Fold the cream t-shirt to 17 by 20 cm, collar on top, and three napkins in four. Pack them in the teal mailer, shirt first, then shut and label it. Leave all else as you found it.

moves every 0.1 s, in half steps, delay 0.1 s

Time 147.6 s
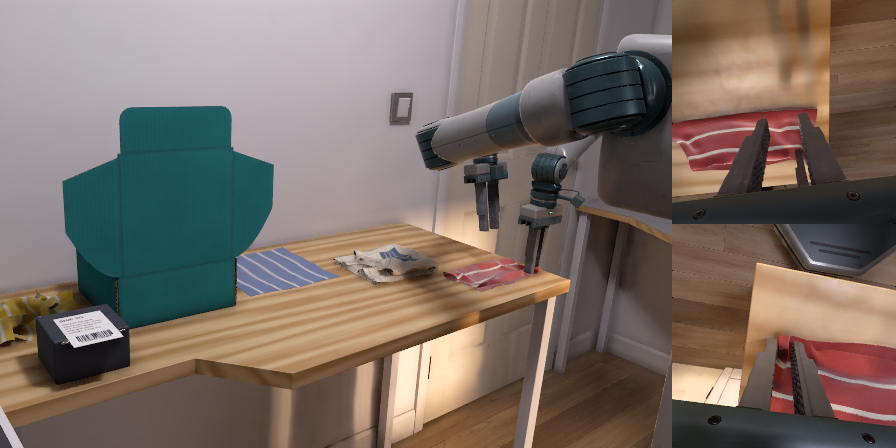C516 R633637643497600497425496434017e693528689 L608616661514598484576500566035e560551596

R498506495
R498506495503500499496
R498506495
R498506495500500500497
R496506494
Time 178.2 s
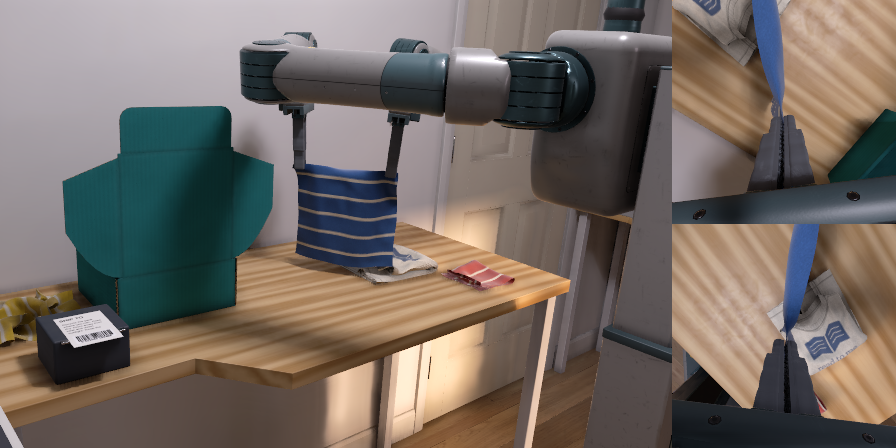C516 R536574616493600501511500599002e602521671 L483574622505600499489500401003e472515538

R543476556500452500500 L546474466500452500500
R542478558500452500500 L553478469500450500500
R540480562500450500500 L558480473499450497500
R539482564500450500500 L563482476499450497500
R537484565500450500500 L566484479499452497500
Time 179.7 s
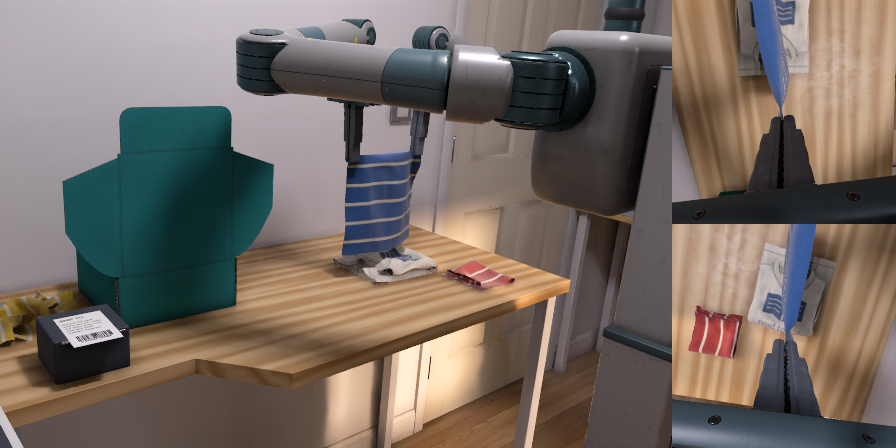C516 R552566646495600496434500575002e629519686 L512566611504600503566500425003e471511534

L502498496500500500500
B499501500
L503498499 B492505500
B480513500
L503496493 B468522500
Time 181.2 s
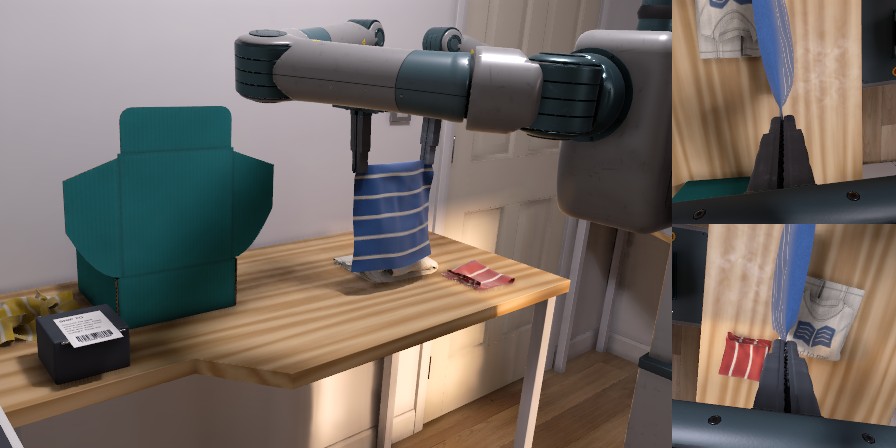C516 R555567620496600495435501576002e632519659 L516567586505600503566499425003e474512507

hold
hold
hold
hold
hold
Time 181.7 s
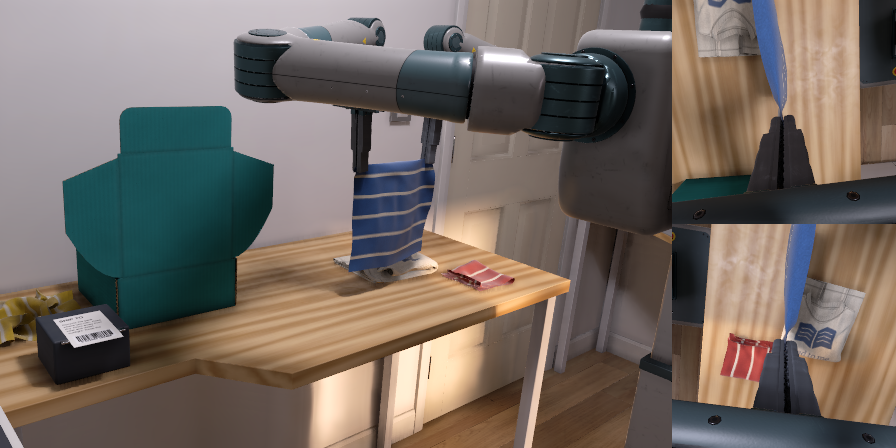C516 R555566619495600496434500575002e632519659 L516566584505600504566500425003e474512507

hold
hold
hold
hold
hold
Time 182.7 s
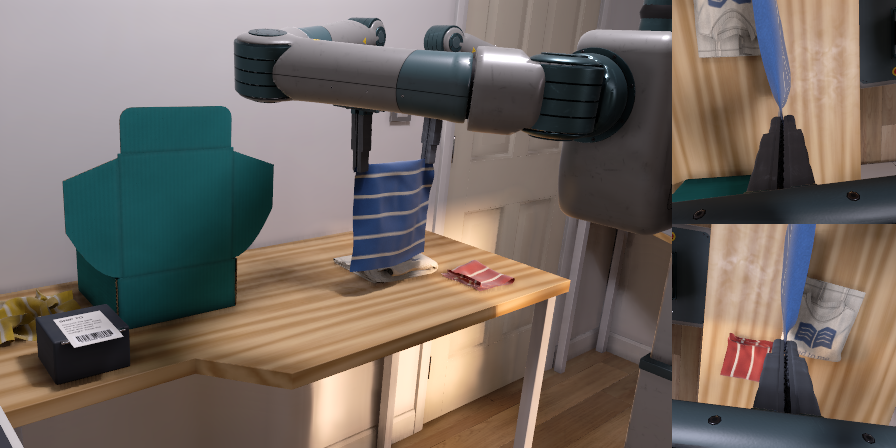C516 R556566619495600496434500575002e632519659 L516566584505600504566500425003e474511507

hold
hold
hold
hold
hold
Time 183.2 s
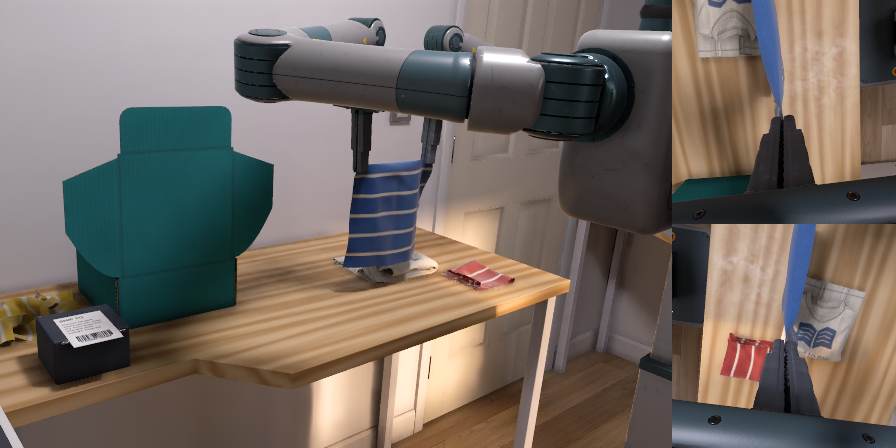C516 R556566619495600496434500575002e632519659 L516566584505600504566500425003e474511507

hold
hold
hold
hold
hold
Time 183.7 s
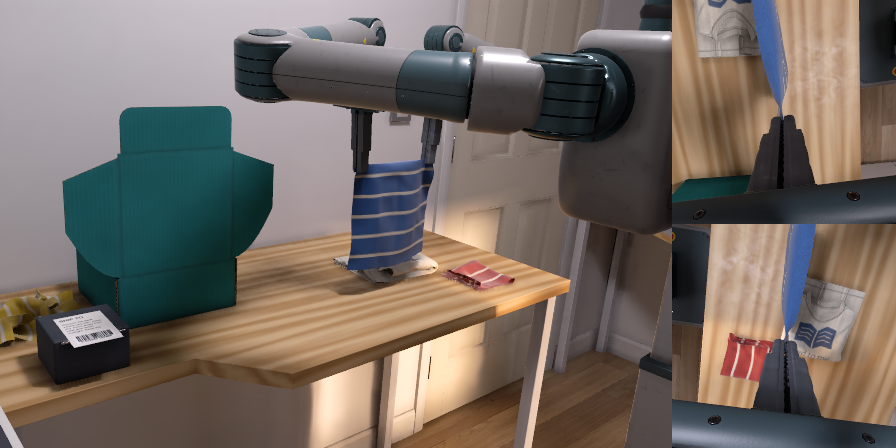C516 R556566619495600496434500575002e632519659 L516566584505600504566500425003e474511507

hold
hold
hold
hold
R511512500 L509512500
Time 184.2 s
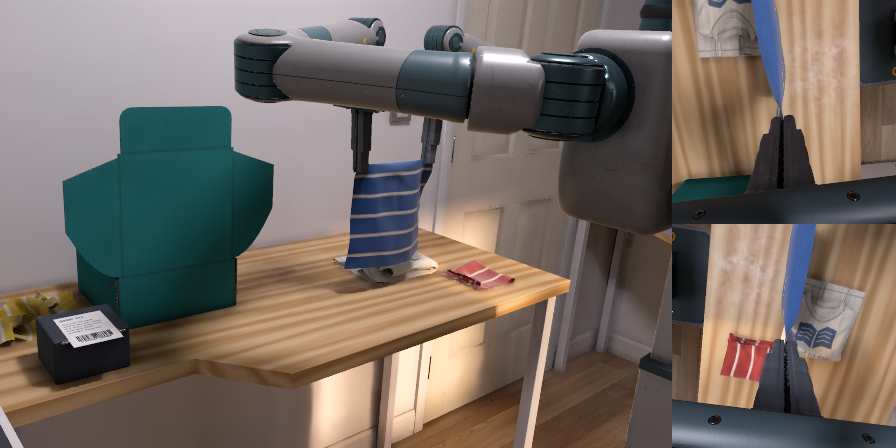C516 R556566619495600496434500575002e632519659 L516566584505600504566500425003e474511507

R519528502 L517528501
R528548501 L526548501
R531560499 L531558499
R533566495 L533566495
R534570489 L534568489
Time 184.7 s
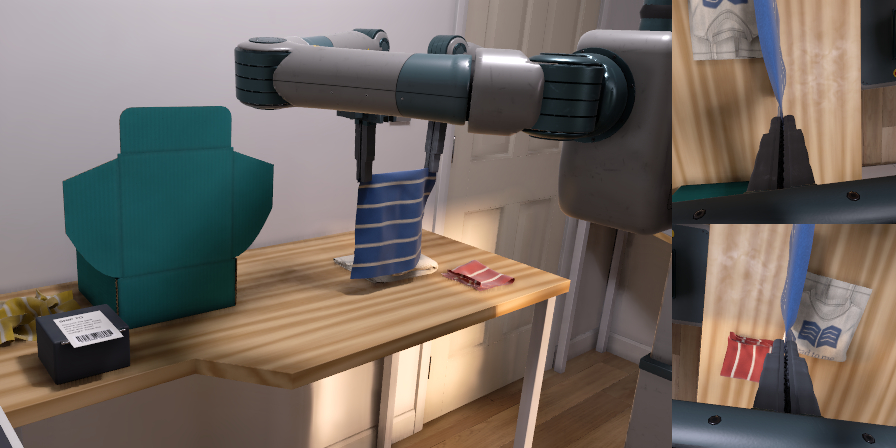C516 R559572619495600496434500576002e636523660 L519573584505600504566500425003e475515508

R533566480 L534566478
R534562469 L535562470
R538554460 L538554460
R542550455 L542550455
R543548453 L543548453
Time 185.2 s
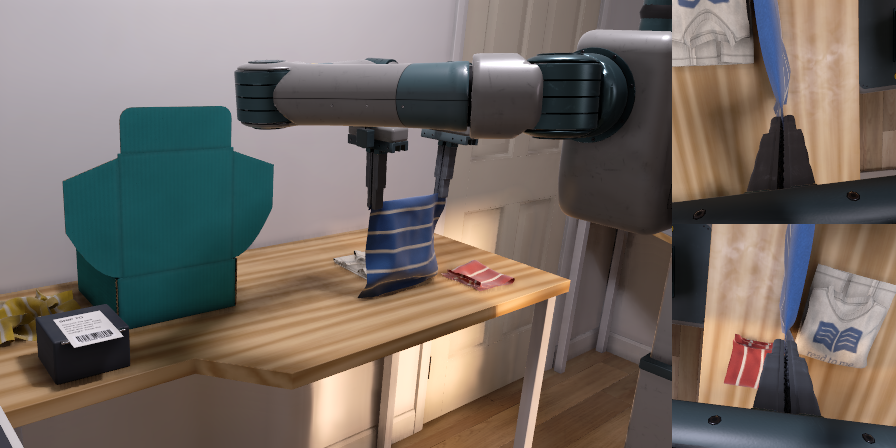C516 R565586615495600496434500575002e641531660 L525586580504600504566500425003e475523507

R543550453 L543550453
R540552454 L540552454
R537554455 L537552455e500534485
R537554457 L537554457e501532487
R537556457 L536556459
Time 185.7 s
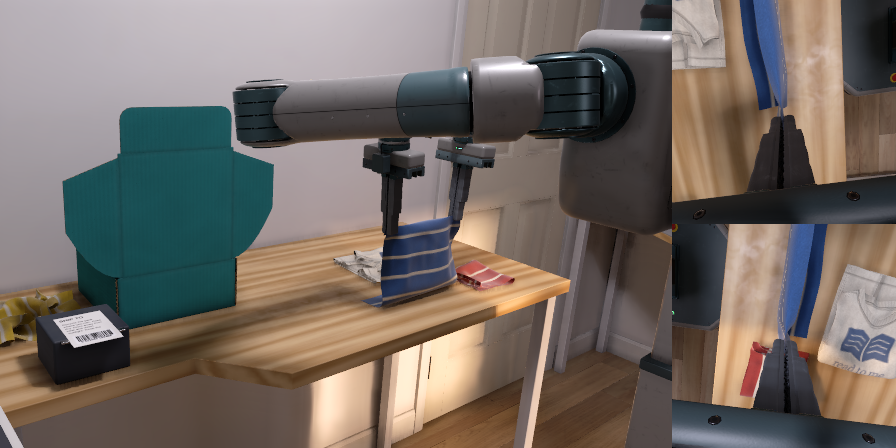C516 R573597606495600496434500576002e643539660 L533597571504600504566500425003e475530504

R536558459 L536558459
R535560461 L535560461
R535560461 L535560461
R532558464 L534560463
R527550468 L529550469
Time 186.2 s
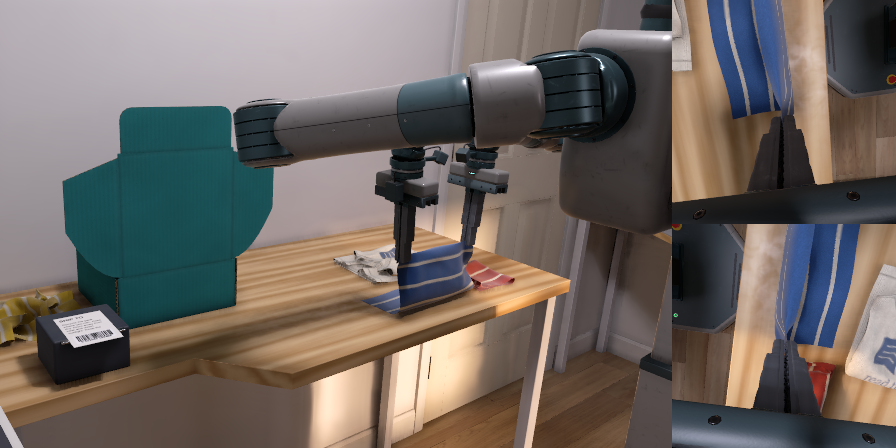C516 R580609598495600496434500576002e646548658 L540609563504600504566500425003e476538502

R521540477 L522538475
R513524486 L513522486
hold
R503502497
hold
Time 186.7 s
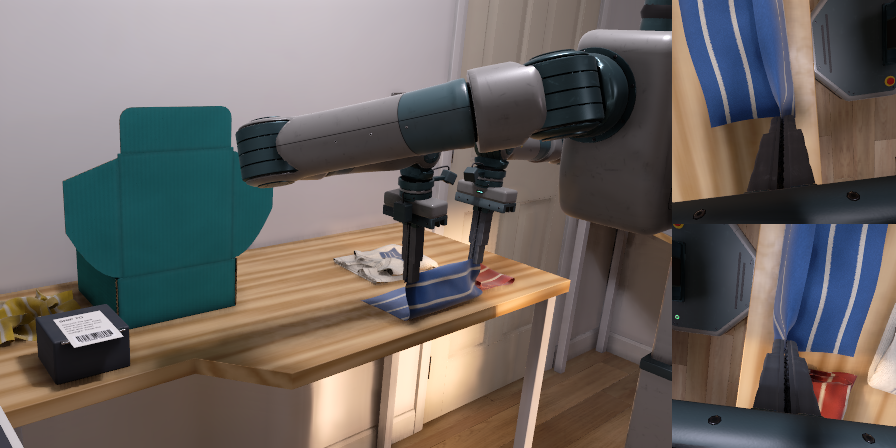C516 R584616594495600496434500576002e647554656 L544616559504600504566500425003e477544501

hold
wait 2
R494498508 L494500508
R486500518 L486500518
R478502530 L478504530
R473506536 L472506538
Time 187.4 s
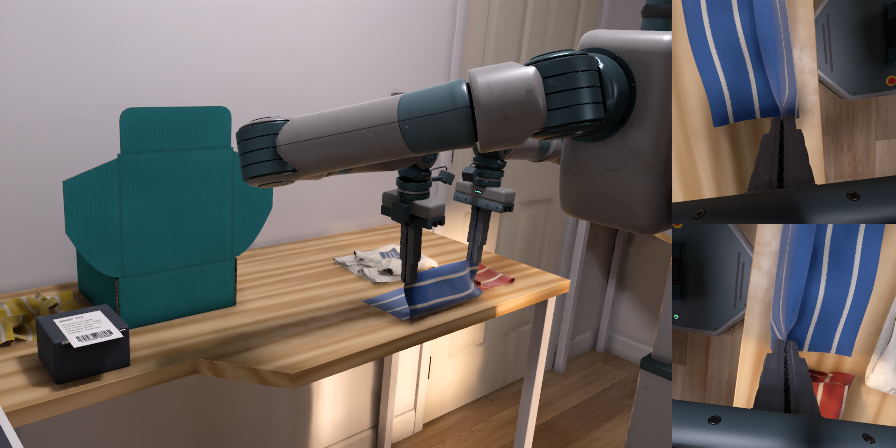C516 R583617595495600496434500575002e647554656 L542617560504600504566500425003e477544501

R469512541 L469512541500502500500
R468516543 L468514543
R469522541e499494502 L469520541e501498512
R472524538 L469524541
R475530537502502501500 L470530537502500501500
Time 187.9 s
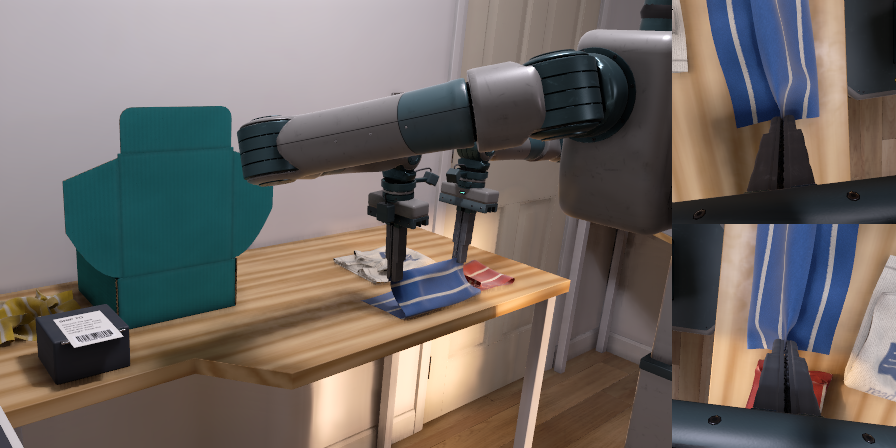C516 R577619603496600496434501575002e648553656 L537619568505600503565499424003e477544503

R475534532 L471534535
R477538531 L475538531
R479542528 L479542528502502501500
R483546523 L481546522
R486548518 L485548519
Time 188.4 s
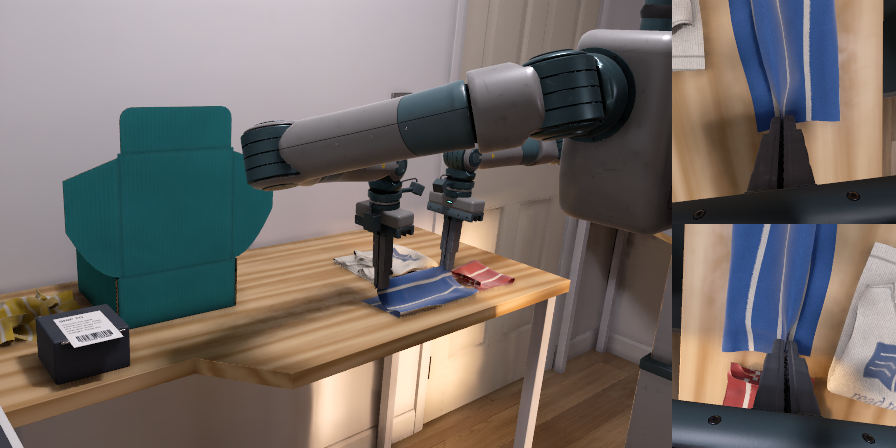C516 R571628610496600496435500576002e647555656 L530628576505600504565500424003e479546505

R491542511 L490542513
R494534508499502502512 L494534508500500500512
R494520508 L495520506
R493508510500502500521 L493508510502500501524
R491502511 L490500513
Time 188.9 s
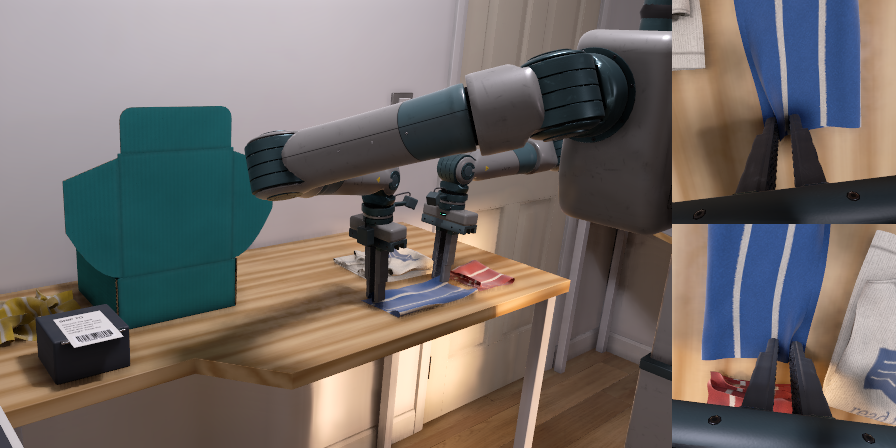C516 R569635613495600496436500577027e647558654 L528635578505600503564499424028e480550506

R488498512502500501507 L489498515502500501507
R488498512 L490498513500500500500
R491496511 L491496509
R494486508 L494486508
R498474505500500500500 L496474505
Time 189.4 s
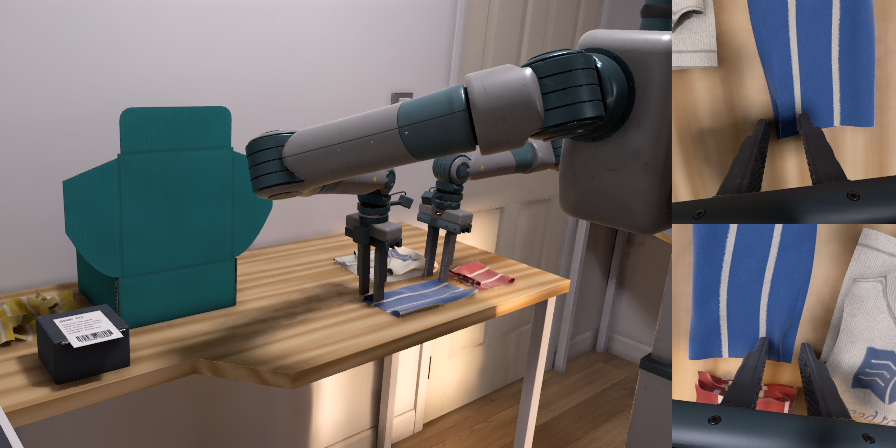C516 R567635616495600496436500577036e646558654 L526635581505600504564500424036e480550507

R498454504 L498454504
R500440500 L500440500
R503430499 L502430496
R504430495 L504430495e488458503
R503448497 L504448495
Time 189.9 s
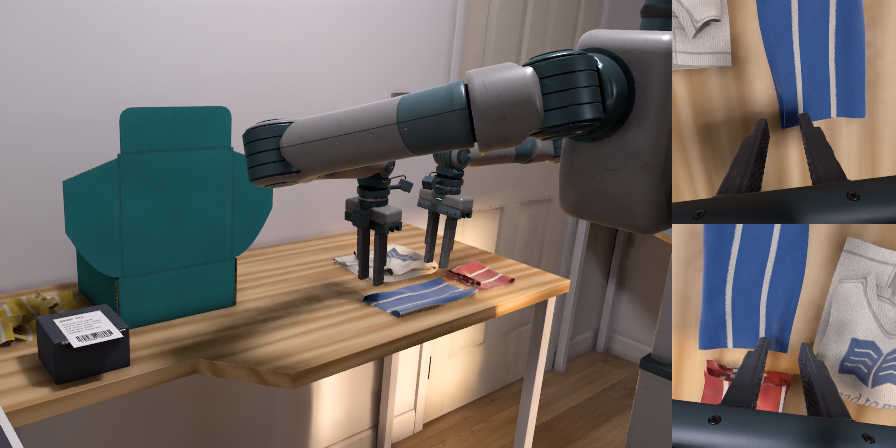C516 R566625616495600496436500577036e646553656 L525625582505600504564500424036e479546507

hold
hold
hold
hold
hold
R509494489502490501500 L501498498500490500503
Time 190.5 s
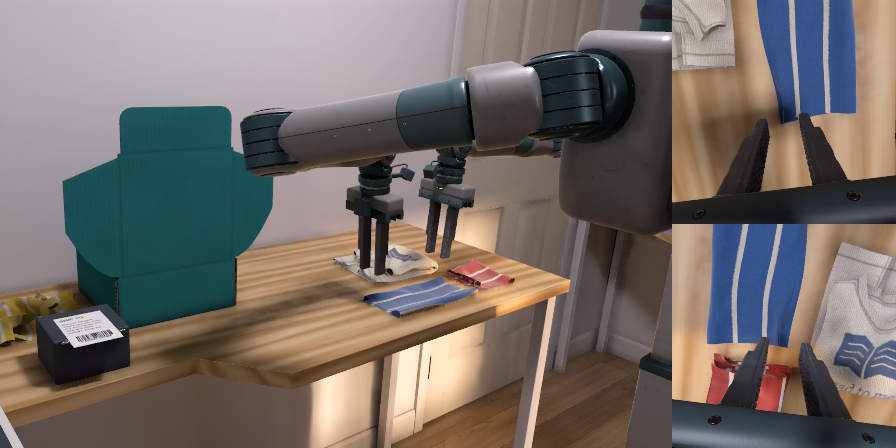C516 R566620616495600496436500577036e645550657 L526620581505600504564500424036e478541507

R516492479504480502500 L501498498500480500500
R525490469505468502500 L501498498498468499500
R528488462506460501500 L500498496498462499500
R530488457506456501500 L500500496497456501500
R527486455506454501500 L500502496497454501500
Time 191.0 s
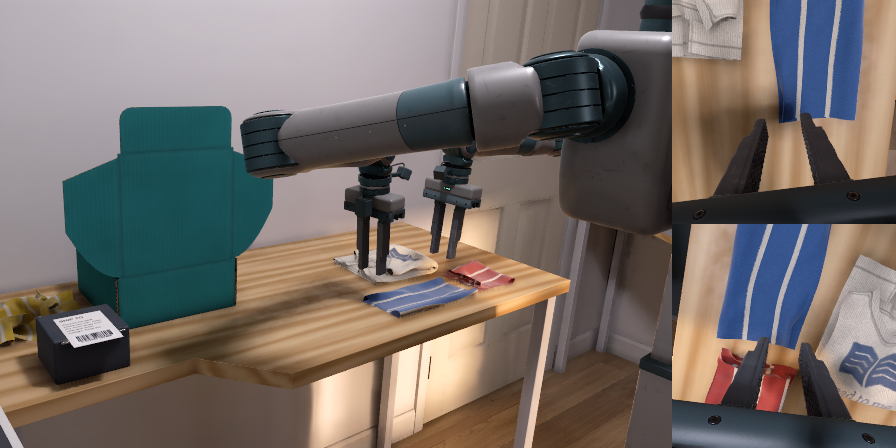C516 R569619612495600498425497566036e646550657 L526620581505600504575499434039e478542507

R525488454508454501500 L501502498498454499500
R522488455508454501500 L501502498498454499500
R519490454508454501500 L499502497498454499500
R516490455506454501500 L499502497497454501500
R513492456506454501500e471486496 L501502498497454501500
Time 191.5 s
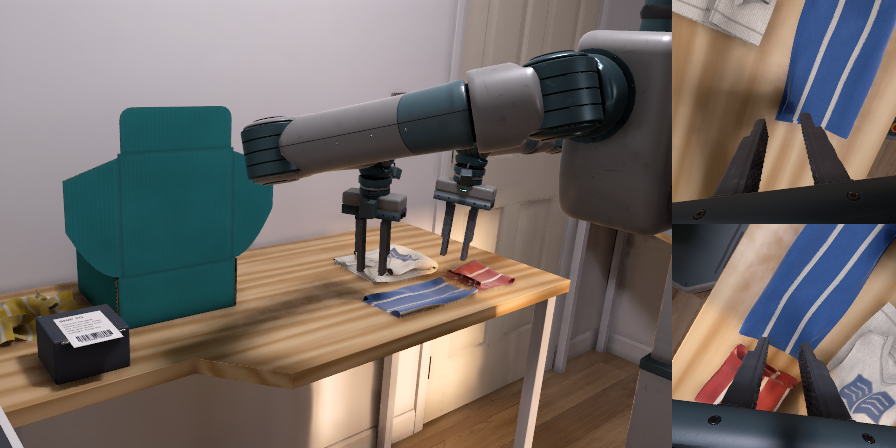C516 R574617603494600502408493539036e643548657 L525621581504600503592498461039e479545507

R511492457506454501500 L501502498498454499500
R508494458508454501500 L502504496498454499500
R505494459508454501500 L502504496498454499500
R500496456508454501500 L503506497498454499500
R496498455509454500500 L503508497498454499500
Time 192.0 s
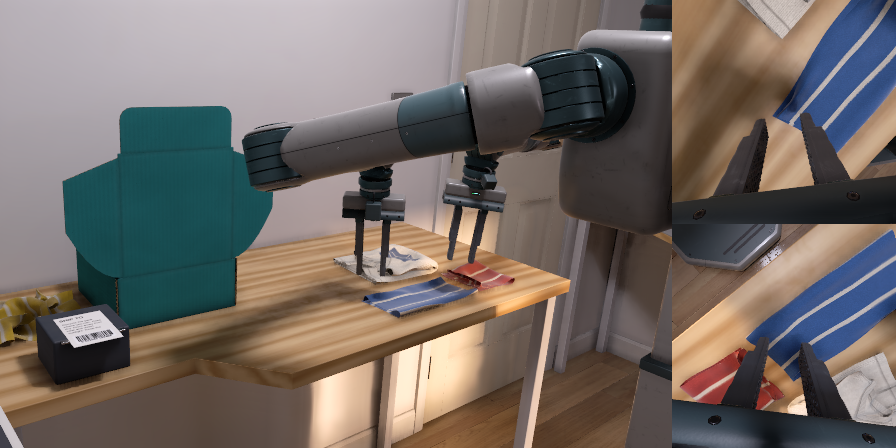C516 R576616594492600505401491507036e636546656 L525622580503600503600497493039e479547506

R489498447512454499500 L503510497498454499500
R482498442512456499500 L503514497498454499500
R474498436512456499500 L503516497498456499500
R467498433512454499500 L504520495498456499500e506516501
R457498428512454499500 L506522496500456500500
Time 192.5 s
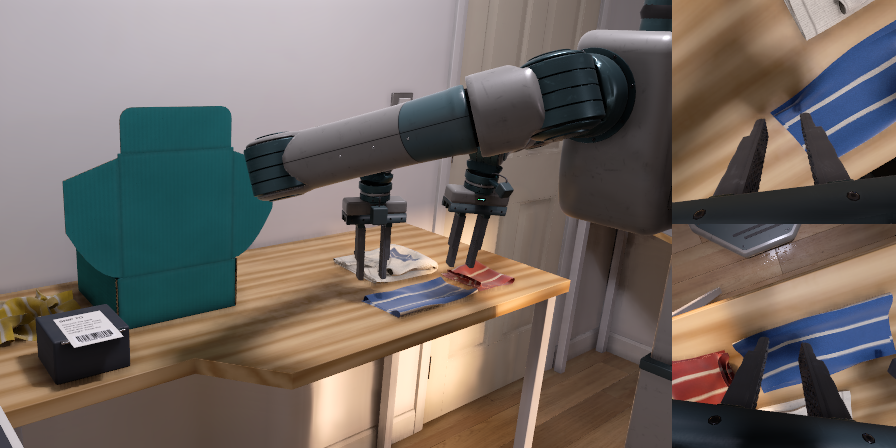C516 R573616584490599509404493475036e623545650 L525624580503600502597497525039e480551506

R452498426512454499500 L506524496499456502500
R445498423512454499500 L506526496500454500500
R444498425512456499500 L506528496498456499500
R448498435510464498500 L505524498498462499500
R458496451507472499500 L505518498500472500500
